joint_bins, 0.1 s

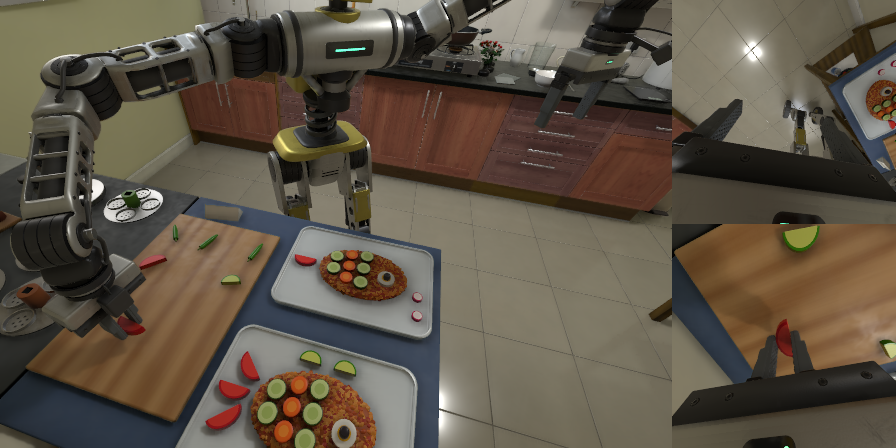R joints 70 78 -88 73 -89 72 -47, 400 -552 862, 1 0 -100, -68 74 0, 20. L joints -32 132 35 95 124 -83 27, 439 322 1122, 0 0 -100, 0 -100 0, 110. Torso joints 433. Base. Camera 776 -356 1357, -65 34 -68, 42 90 5

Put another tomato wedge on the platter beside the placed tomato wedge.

129 129 128 133 127 129 128 44 128 128 128 128 128 128 128 255 128 128 128 128
